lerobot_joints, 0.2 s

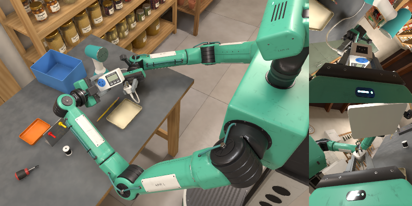R joints 52 18 -59 69 -29 75 -71, 592 53 1008, -42 89 18, 82 46 -35, 28. L joints 48 20 -19 77 102 -89 68, 679 103 1063, -7 -96 -28, 61 -26 75, 58. Torso joints 644. Base. Camera 83 603 1863, 35 -50 -79, -86 -51 -5
{"right_j1.pos": 52.4, "right_j2.pos": 18.4, "right_j3.pos": -58.8, "right_j4.pos": 69.0, "right_j5.pos": -28.5, "right_j6.pos": 74.9, "right_j7.pos": -71.0, "right_grip.pos": 26, "left_j1.pos": 47.9, "left_j2.pos": 19.8, "left_j3.pos": -19.3, "left_j4.pos": 77.3, "left_j5.pos": 102.2, "left_j6.pos": -88.5, "left_j7.pos": 68.4, "left_grip.pos": 52, "t1.pos": 644.4, "forward.pos": 0.0, "left.pos": 0.0, "turn_left.pos": 0.0}

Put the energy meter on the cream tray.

{"right_j1.pos": 52.4, "right_j2.pos": 17.3, "right_j3.pos": -57.5, "right_j4.pos": 67.7, "right_j5.pos": -26.9, "right_j6.pos": 75.9, "right_j7.pos": -71.3, "right_grip.pos": 0, "left_j1.pos": 48.3, "left_j2.pos": 16.5, "left_j3.pos": -18.5, "left_j4.pos": 74.3, "left_j5.pos": 104.4, "left_j6.pos": -89.3, "left_j7.pos": 61.1, "left_grip.pos": 43, "t1.pos": 644.5, "forward.pos": 0.0, "left.pos": 0.0, "turn_left.pos": 0.0}
